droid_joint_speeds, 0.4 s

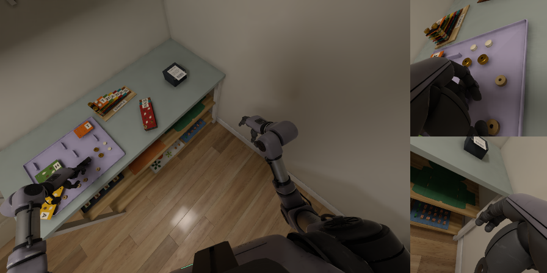R joints -7 18 133 18 -87 5, 409 -299 146, 0 0 -100, 99 15 0, 88, tips 15 -4 125, 25 98 125, 5 99 125, -11 40 66, -27 37 59. L joints 5 51 74 76 -55 -43, 458 585 41, 0 0 -100, -93 37 0, 16, tips 15 -25 108, 23 -68 109, 5 -44 74, -11 -40 66, -27 -38 59. Torso joints 557. Base. Head -17 69. Camera 213 -16 784, 34 -11 -93, -29 -96 0

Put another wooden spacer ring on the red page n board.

[0.00, -0.02, 0.00, -0.01, 0.00, -0.01, 0.08, 0.000, 0.000, 0.000, 0.000, 0.000, 0.000, 0.000, 0.000, 0.000, 0.000, 0.000, 0.000, 0.000, 0.000, 0.000, 0.00, 0.02, -0.06, 0.06, 0.01, -0.08, 0.83, 0.000, 0.000, 0.000, 0.000, 0.000, 0.000, 0.000, 0.000, 0.000, 0.000, 0.000, 0.000, 0.000, 0.000, 0.000, 0.000, 0.000, 0.000, 0.000, 0.00, 0.00]
